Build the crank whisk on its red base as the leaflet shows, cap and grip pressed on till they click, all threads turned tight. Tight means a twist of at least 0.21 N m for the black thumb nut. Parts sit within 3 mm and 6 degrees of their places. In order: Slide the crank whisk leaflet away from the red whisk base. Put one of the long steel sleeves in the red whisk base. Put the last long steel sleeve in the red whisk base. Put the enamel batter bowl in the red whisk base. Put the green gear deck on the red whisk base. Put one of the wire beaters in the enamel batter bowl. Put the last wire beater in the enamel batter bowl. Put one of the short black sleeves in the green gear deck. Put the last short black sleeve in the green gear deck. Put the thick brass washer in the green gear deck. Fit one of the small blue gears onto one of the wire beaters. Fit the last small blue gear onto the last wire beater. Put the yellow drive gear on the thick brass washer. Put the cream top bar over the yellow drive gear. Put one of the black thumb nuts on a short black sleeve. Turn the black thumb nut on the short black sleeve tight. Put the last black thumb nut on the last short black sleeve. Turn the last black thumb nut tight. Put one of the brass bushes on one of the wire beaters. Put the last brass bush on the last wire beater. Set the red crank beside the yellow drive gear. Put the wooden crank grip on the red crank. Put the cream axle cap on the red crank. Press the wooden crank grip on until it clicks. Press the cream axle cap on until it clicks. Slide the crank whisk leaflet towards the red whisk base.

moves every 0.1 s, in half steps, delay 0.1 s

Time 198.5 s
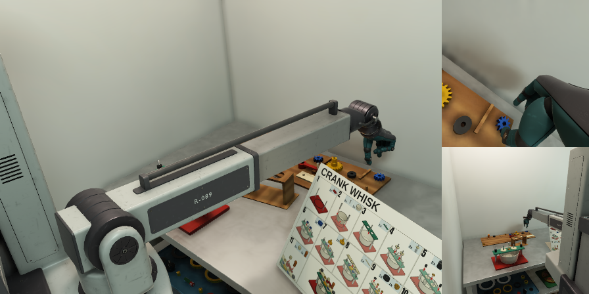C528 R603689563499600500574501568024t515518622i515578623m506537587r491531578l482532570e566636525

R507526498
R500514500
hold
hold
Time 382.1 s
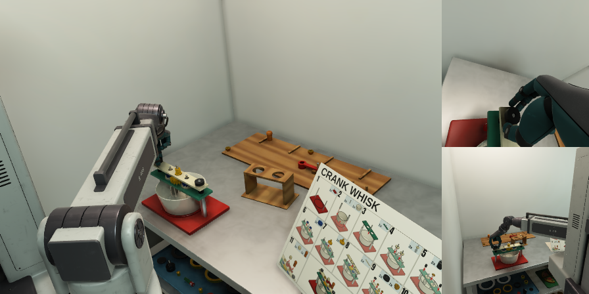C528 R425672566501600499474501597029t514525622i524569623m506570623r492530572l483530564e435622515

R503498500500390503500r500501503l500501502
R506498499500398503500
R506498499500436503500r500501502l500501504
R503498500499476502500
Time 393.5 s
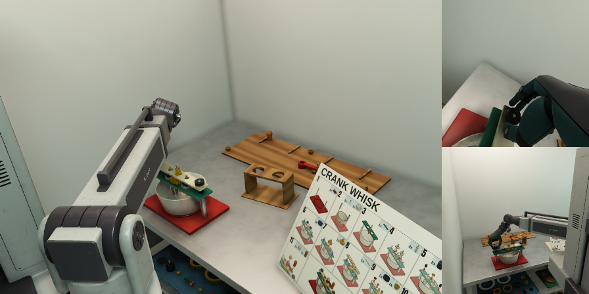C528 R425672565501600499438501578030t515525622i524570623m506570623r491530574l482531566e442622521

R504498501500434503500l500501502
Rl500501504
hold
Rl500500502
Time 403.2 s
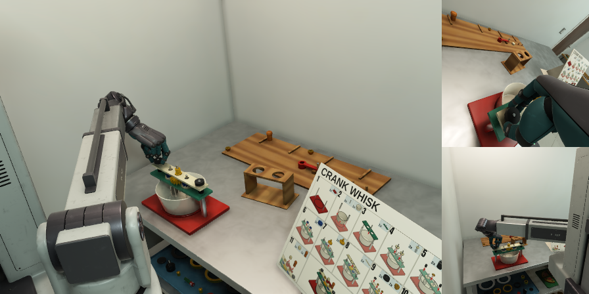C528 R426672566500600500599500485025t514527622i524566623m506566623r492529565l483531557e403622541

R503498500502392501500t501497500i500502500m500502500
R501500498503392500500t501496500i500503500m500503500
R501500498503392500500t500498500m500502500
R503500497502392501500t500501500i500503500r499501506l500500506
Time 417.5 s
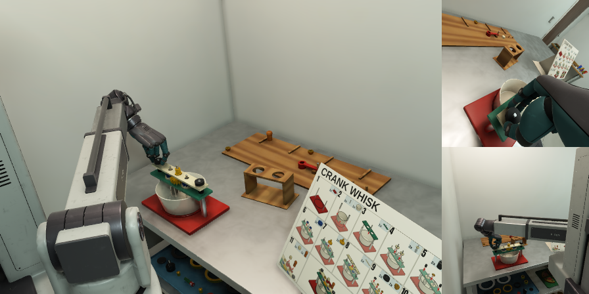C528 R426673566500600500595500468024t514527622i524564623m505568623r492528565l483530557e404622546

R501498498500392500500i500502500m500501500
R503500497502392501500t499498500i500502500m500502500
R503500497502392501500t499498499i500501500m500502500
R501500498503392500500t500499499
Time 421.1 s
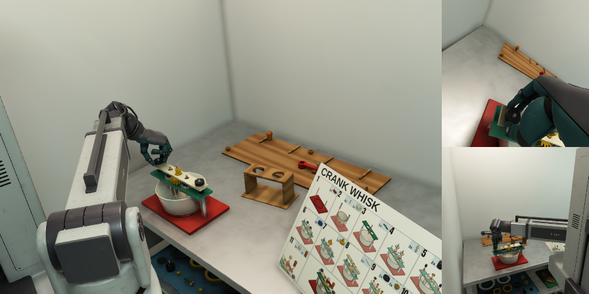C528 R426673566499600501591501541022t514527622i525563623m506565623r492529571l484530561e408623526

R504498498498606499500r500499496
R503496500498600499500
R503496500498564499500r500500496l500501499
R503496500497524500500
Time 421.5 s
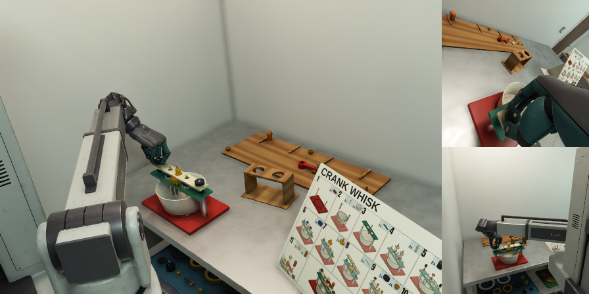C528 R426673566500600502594500467022t514528622i524564623m506565623r492528567l483530558e404623546

hold
Rt502510497i499493498m501494498r500501498l501500500
Rr500501498
R503496500500502500500
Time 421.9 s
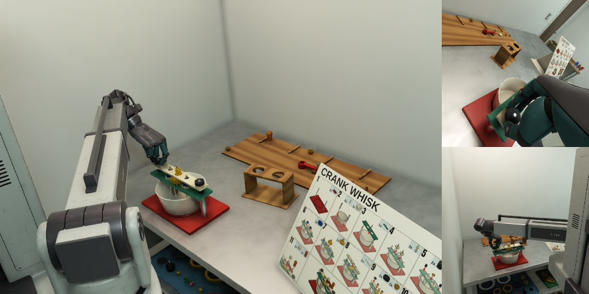C528 R426673566500600500591500458022t515528622i524564623m506565623r492529565l483531557e404623549

Rt501505499i499496500m500497499r500500499
R503498500500502500500t499500500i499500500m499500500r500499500l500500501
R503498500500478500500t500499500m499500500
R503498500500436500500i500501500m499501500
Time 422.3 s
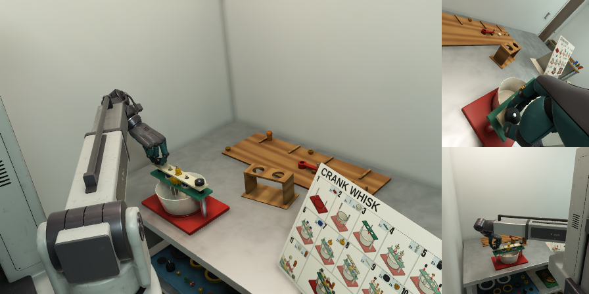C528 R426673566500600500591500458024t514526622i524565623m506566624r493528565l483531557e404623549

R503498500500404500500t500499500
R500500500500394500500i500502500m500501500
R500500500502392501500t500498500i500503500m500502500
R503500500502390501500
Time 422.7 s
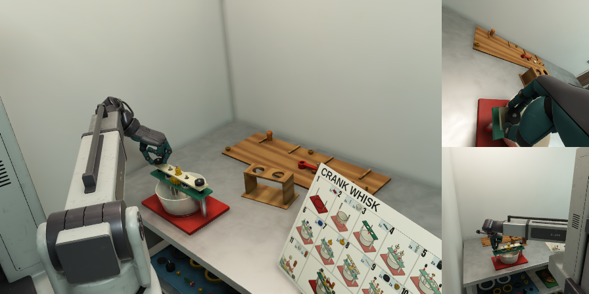C528 R426673566500600500597500525027t514525622i524566623m505568624r493528565l483531557e404623534

R504500498502392501500
R503500497502392501500t500501500i500502500m501502500r499501505l500501504
R503498497502392501500r499501506l500500505
R503498497502392501500t501501500m501501499r499500506l499501510
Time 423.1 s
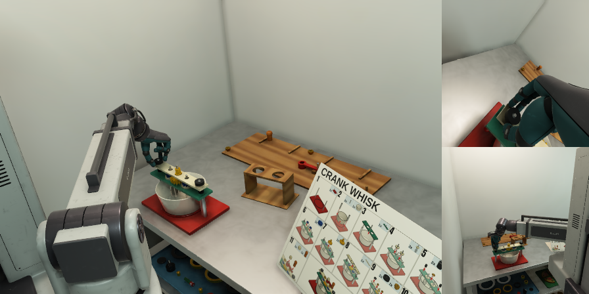C528 R425673566500600499550501587030t514524622i524569623m506570624r492528567l483531559e416623517

R501500498503392503500m500500499r499502507l499500506
R503500500503392503500r500502505
R504498498500392503500r500502505l500501502
R504498498500392503500l500501505
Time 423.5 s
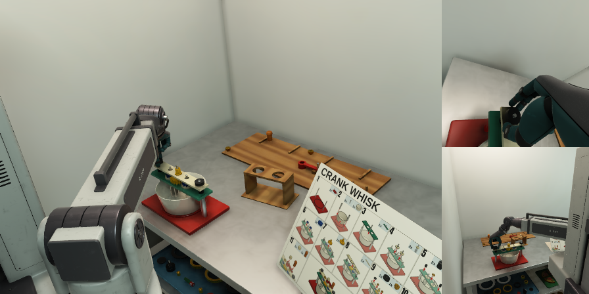C528 R425673566501600499473501596030t515525622i524570623m506570623r491530575l482531566e433623514

R504498498500392503500r500501502
R504498498499392504500
R504498501499414504500
R504498501500456503500
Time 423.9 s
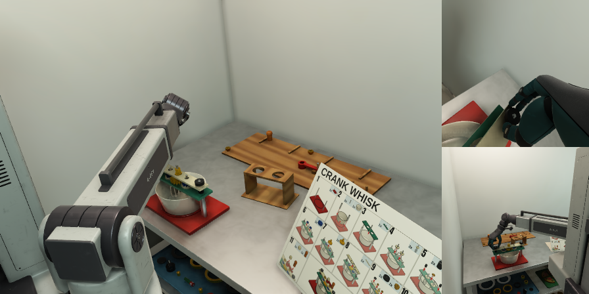C528 R425673565501600500414500550030t516525622i524570623m506570623r492531578l482532570e446622527

R503500500499488502500
hold
hold
R504498498499502502500t500504500i500493499m500497500
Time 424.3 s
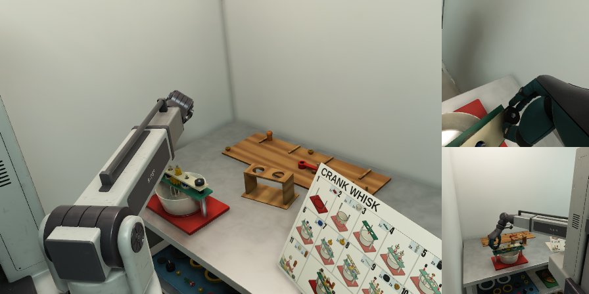C528 R425673566500600500409500541030t515525622i524570623m506570623r492531578l482532570e449623533

R503498497499504502500t500505500i500492499m500496500
R501500498500506500500t500505500m500496500
R503500500500512500500t500500499i500501500m500496500
R503500500500536500500t500500499m500496500
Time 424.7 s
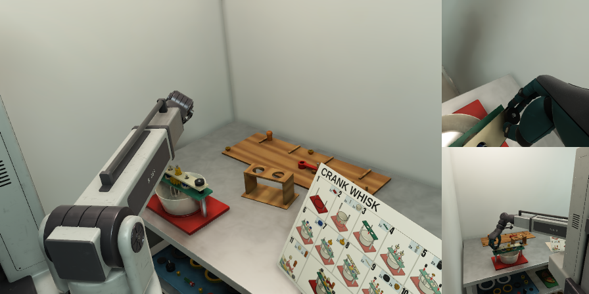C528 R425673565500600500410500544024t515526623i524564623m506567623r492531578l482532570e449623532

R503500500500562500500t501502499i499500500m501500500
R501500498500574500500t502516496i499493499m500495498r500499498l501500499
R503498500500576500500t504529490i498486497m499488495r500499496l501499496
R503498500500578500500t505536484i497482495m499482492l502499496
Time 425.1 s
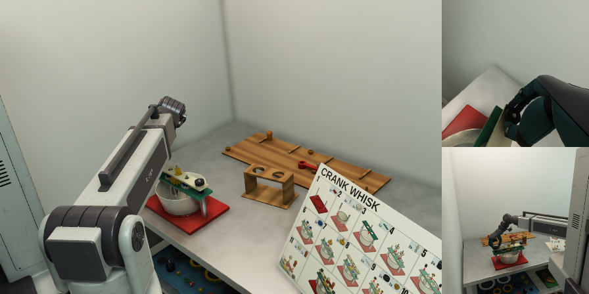C528 R425673565499600499437501578022t515528622i524564623m507566623r492531577l482532570e444623523

R502498501503578500500t505534484m499482491r500499496l502499496
R503498503503576500500i497482494m499481491r500499496l502500496
R504498501501578498500r500499496l501500496
R504498501501578498500r500499496l501499496
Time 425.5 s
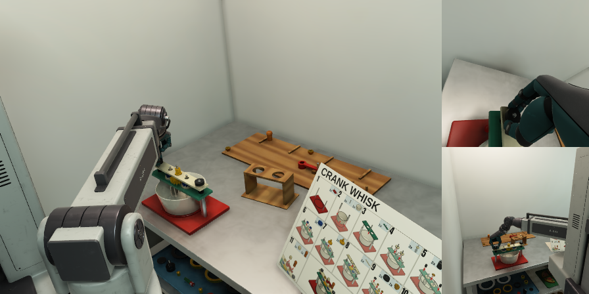C528 R425673566499600500489500599019t515530622i523563623m506565622r492530573l483531564e434623514

R504498501501576498500t503533484r500499496l501499496
R504498501500578500500
R506498502500578500500r500499496l500500498
R507498501500578500500
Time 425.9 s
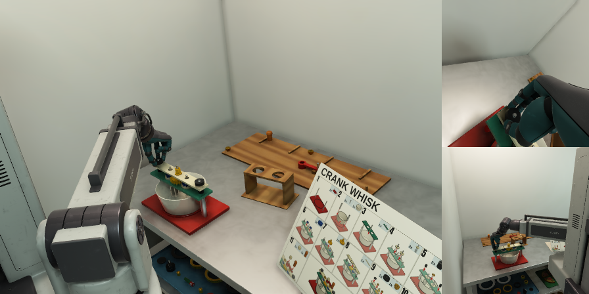C528 R425673566499600500545501589019t515530622i523563623m505565622r492529569l484530559e421623513

R506498499501578498500r500500496l500501499
R506498499501578498500
R506498499500576500500
R506498499497576500500t502534484r500500497l500500499
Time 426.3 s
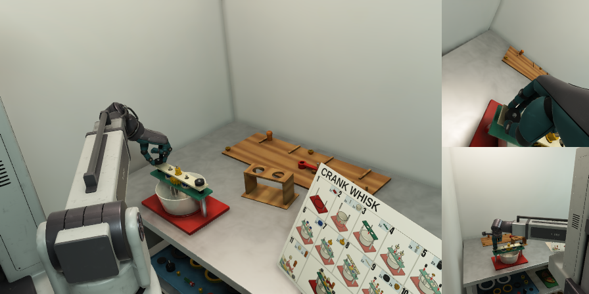C528 R426673566499600501586500551019t515529622i523562623m505565622r492529566l483531558e410623522

R506498499498578499500
R504498498500578500500
R505498497500576500500
R505496497497576500500
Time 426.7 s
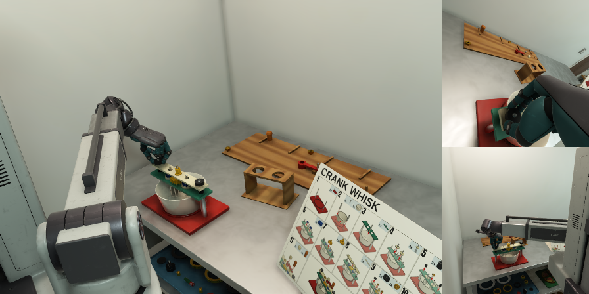C528 R426673566500600502600500496019t515529622i523562623m505565623r492528565l483531556e404623536

R504496498497572500500t502531486i498485496m500483493r500500498
R504496498499546502500t503534484i498483495m500481492
Rm500481491
hold
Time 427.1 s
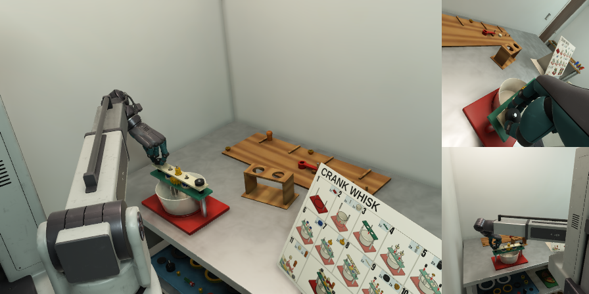C528 R426673566501600501590500456019t514529622i524562623m505565623r492528564l483531556e404622549

R503498497
R503498500500500500500
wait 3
R503500500500500500500
hold
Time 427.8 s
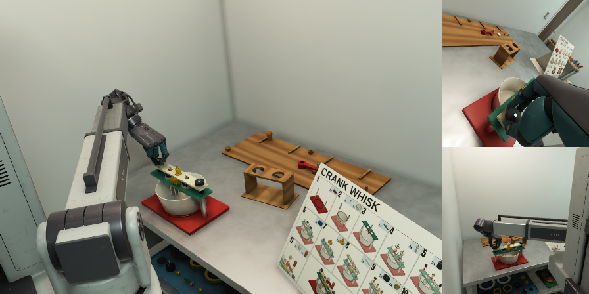C528 R426673566501600501590500456019t514530622i524562623m505565623r492528564l483531556e404623550

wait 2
Rt504532485
R503498497t502516494i498492498m501491496r500500499
R503496497499500502500t500499500i500501500m500501500r500500501
Rr499500500
R503498497499494502500m499501500r500500499
R503498497500456500500t500500499i500501500r500500499
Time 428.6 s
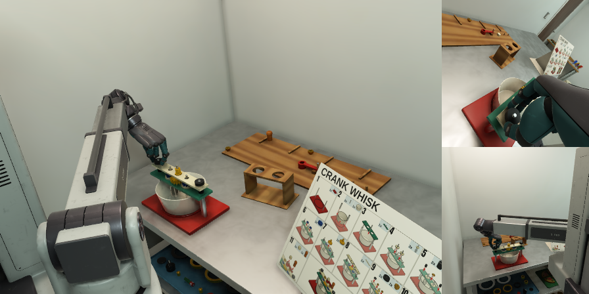C528 R426673566501600501590500456023t514527622i524564623m505567623r492528565l483531556e404622550

R501498498500416500500m500501500
R501498498500396500500t499496499i500505500m500505500r500500501l500500502
R503500500502392501500t500497500i499506500m501504500r500500505l500499505
R503500500502390501500t500498500i499506499r499502509l500501507
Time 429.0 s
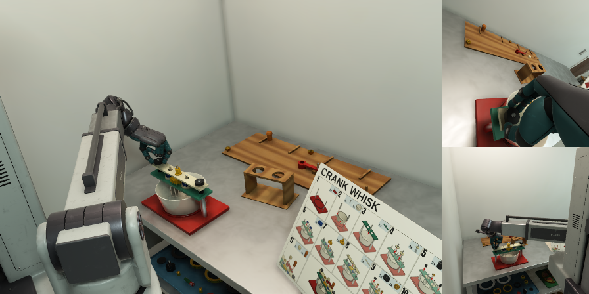C528 R426673566500600500599500514028t514525621i524567623m505569623r492528565l483531557e404622536

R503500500503390500500t501500501i499502500m501499500r499501506l500501510
R501498498503390500500t501501500m501499500r499501504
R501498498502392501500t501502500r500501503l500501505
R501498498502392501500r500501503l500502504
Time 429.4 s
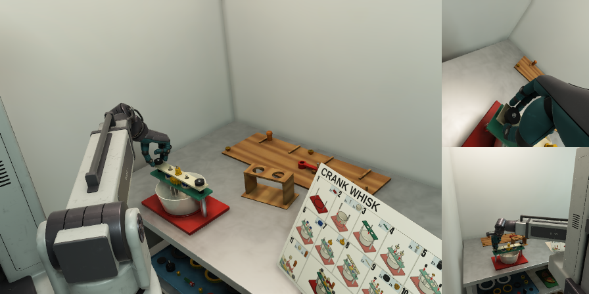C528 R425673566500600499558501581031t515524622i523570623m506570623r492530574l482531566e414623518

R503500500503390503500r500501503l500501502
R504498498503390503500r500501503l500501502
R504498498503392503500l500500502
R501498498502392501500
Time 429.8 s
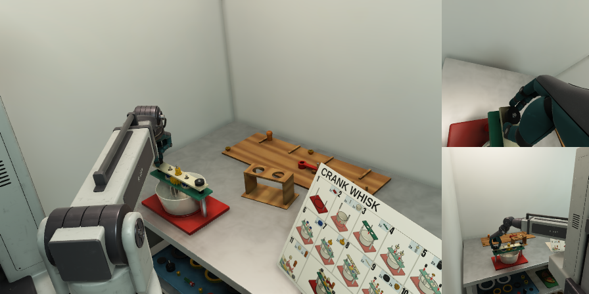C528 R425673566500600499482501598030t515525622i523570623m506571623r492531578l482532569e431623514

R503498500500392503500l500500502
R506498499500390503500
R506498499500398503500
R506498499500436503500
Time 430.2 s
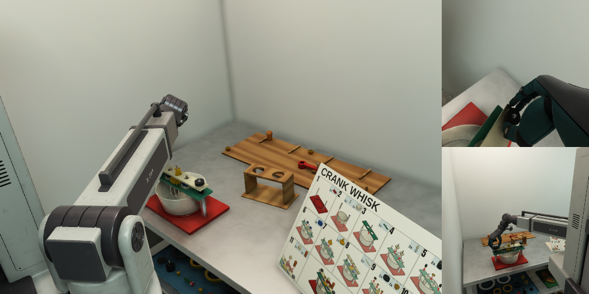C528 R425673565501600500418500557030t515525622i523570623m506570623r492531579l482532570e445623526

R504498501499476502500
hold
R503500500
Rt500501500i500498500m500498500
R503500500499502502500t500504500i500495500m500494500
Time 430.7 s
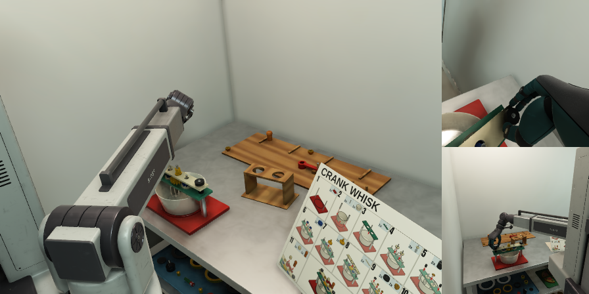C528 R425673565500600500408500540030t515525622i523570623m506570623r492531579l482532571e449622533

R503500500500504500500
R503500500500506500500t500499500i500495500m500494500
R501500498500510500500t500499500i500495500m500499500
R503500500500534500500i500494499
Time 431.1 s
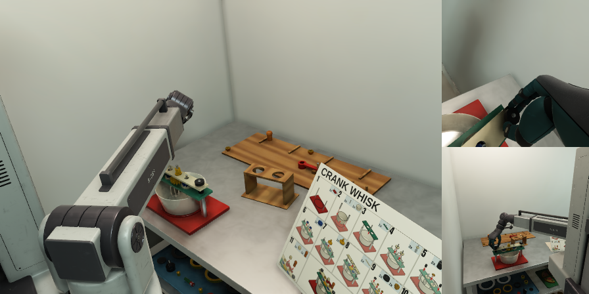C528 R425673566500600499410500543024t515526622i523565623m507566624r492531579l482532571e449623532

R503500500500562500500i500497500m500500499
R503500500500576500500t501514497i499494499m499491497r500499498l501500499
R504500501500578500500t503527490i498488496m499484493r500499496l501499497
R504500501503576500500t504535484i497482494m499478491l502499496
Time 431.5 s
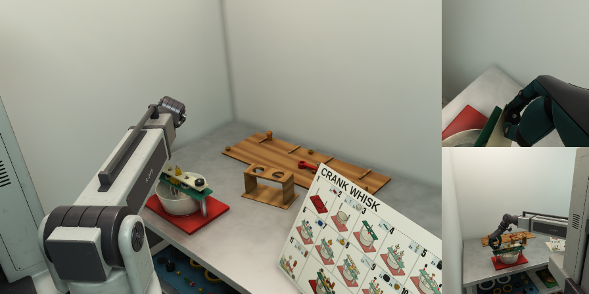C528 R425673566499600499437501578022t515527622i524562623m506566623r492531578l482532570e444623523

R504500501503576500500i497482494r500499496l502499496
R504498501500578500500r500499496l502500496
R506498499500578500500r500499496l501499496
R506500499500578500500m496479490r500499496l501499496
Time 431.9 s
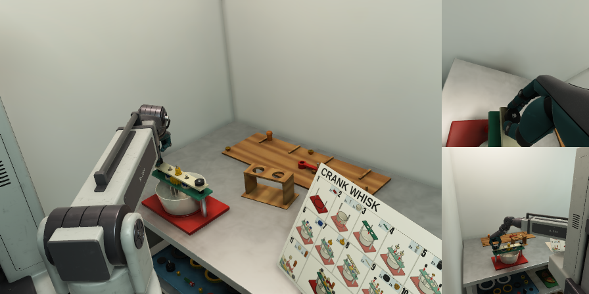C528 R425673566499600500489500599020t515528622i524561623m509565623r492530574l484531565e434623514

R504500498500578500500i497482494r500499496l501499496
R506500499500578500500r500499496
R506498499500578500500r500499496l500500498
R506498499498578499500i496481494m504482492r500499496l500501498
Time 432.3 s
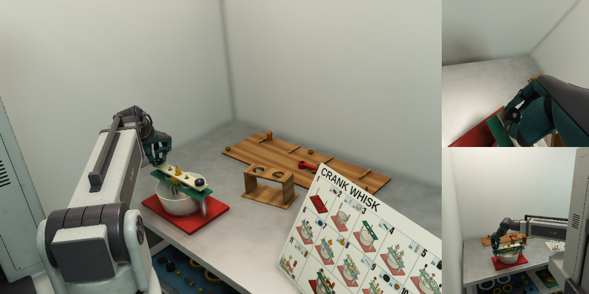C528 R425673566499600501544500590018t514529621i525561623m501562623r492529570l484530560e421623513

R506498499498578499500
R506498499500578500500r500500496l500501499
R506498499500580500500
R506498499500580500500t510533484i494484494m498479490l500501499
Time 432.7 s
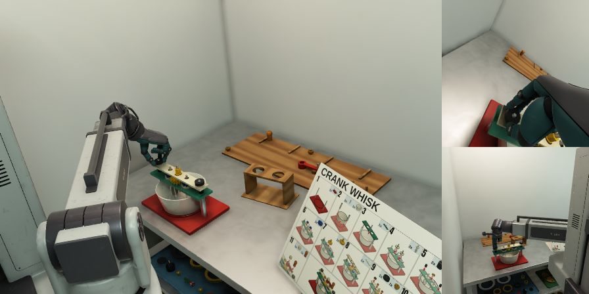C528 R426673566500600501585500552018t510529621i527559622m507564624r492528566l483531558e410623521

R504498498500574500500
R505498497499556502500t514534484r499501497
R504498495499538502500
R505498494499530502500
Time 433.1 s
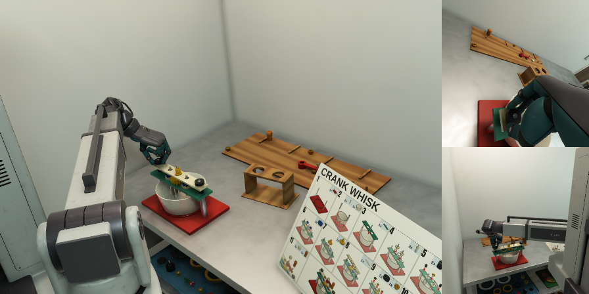C528 R426673567500600501600499508018t509529621i525560622m503564623r492529564l483531556e404623534

R503498500500492500500
Rt513534483i496481493r500500499
hold
hold
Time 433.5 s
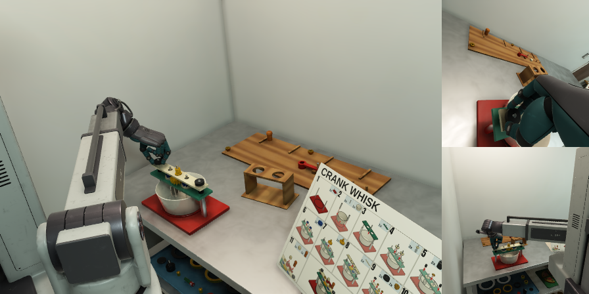C528 R426673566501600502600499509018t513528621i525560622m503563623r492529564l483532556e404623534

hold
R504498501500514503500
R504498501502530501500
R504498501500536500500t510533484i494480493
R503498500500536500500
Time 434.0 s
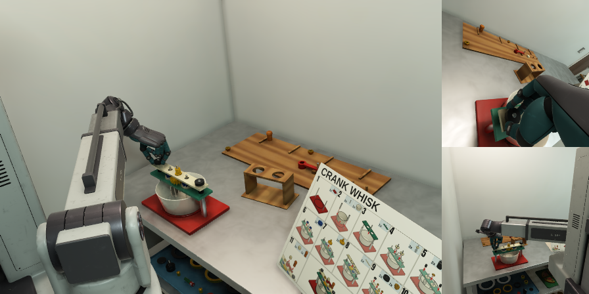C528 R426673566501600502600499499018t512529621i526560622m503563623r492529564l483532556e403623537

R503498500499528502500
R503498500500494500500t514534484
hold
hold
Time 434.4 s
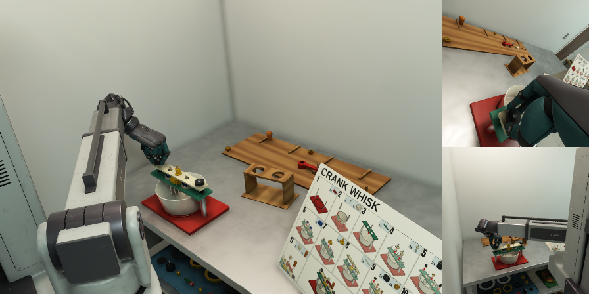C528 R426673567501600501599499486018t511528621i524560622m503563623r492529564l483532556e403623541

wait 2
R503498500t509527489i496484495m502483492
R503496500t503509498i498495499m501495498
R503496500500504500500t500499500i500501500m500501500r500500501
R501496498500496500500r500500501
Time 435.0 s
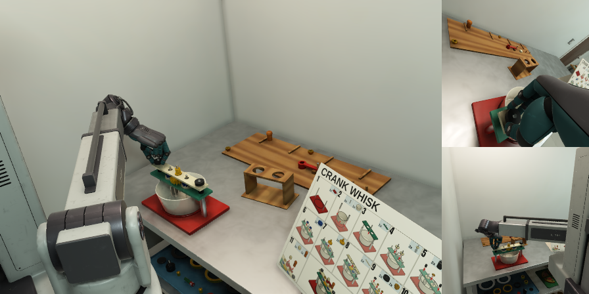C528 R426673567502600502599499489020t512527622i524561623m503564623r492529564l483532556e403623540

R501498498500456500500i500501500m500501500r500500499
R503498497499414502500t501500499i500501500r500500499
R503498497500394503500t501498499i500503500m500502499r499500500
R501500498502388501500t501495500i500508500m501506499r500500503l500500502
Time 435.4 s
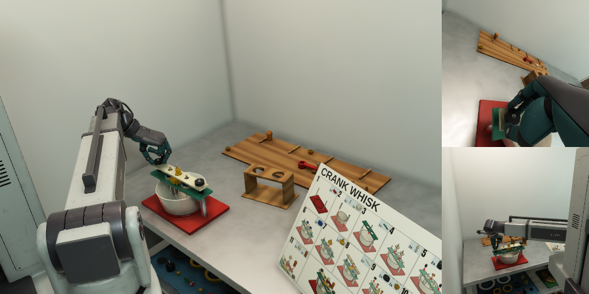C528 R426673566500600501595499530024t513526621i525563623m502566624r492529565l483531557e405623532

R503500497503386500500t502496500i499509499m502507499l500500508
R503500497502386501500t502499501i499505500m503503500r500501509l500500510
R503498497502388501500t501502501l500500506
R501498498502388501500m502498500l500501507
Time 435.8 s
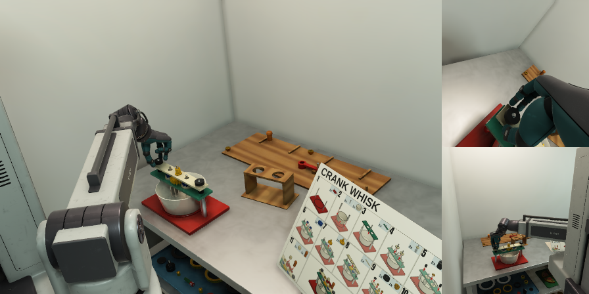C528 R425673566499600500542500591034t515522622i524571623m505571623r492529572l483531564e418623515

R501498498503388503500t500503500i500499500r499501503l500501506
R503498500503394503500r499501503l500500504
R504498501503432503500l500501502
Rr500501501l500501502
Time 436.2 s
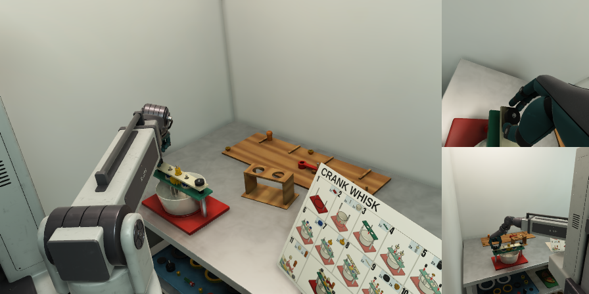C528 R425673566499600501468499595030t515525622i524570623m506570623r491531577l482531569e435623514

hold
hold
R504500498497502500500t500502500i500498500m500499500
R504500498498504499500t500505500i500494500m500495500
